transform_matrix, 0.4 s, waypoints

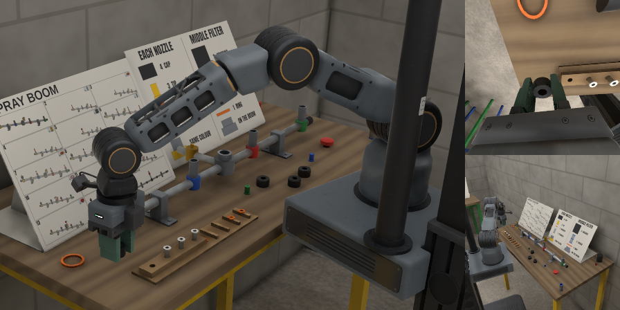R 238 557 72, 0 0 -100, 32 -95 0, 29. Base. Camera -771 1222 798, 67 -62 -41, -66 -75 5
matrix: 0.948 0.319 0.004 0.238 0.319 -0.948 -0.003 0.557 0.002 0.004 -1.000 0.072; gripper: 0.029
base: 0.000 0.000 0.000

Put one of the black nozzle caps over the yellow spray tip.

matrix: 0.846 0.532 -0.001 0.295 0.532 -0.846 -0.011 0.515 -0.006 0.009 -1.000 0.133; gripper: 0.001
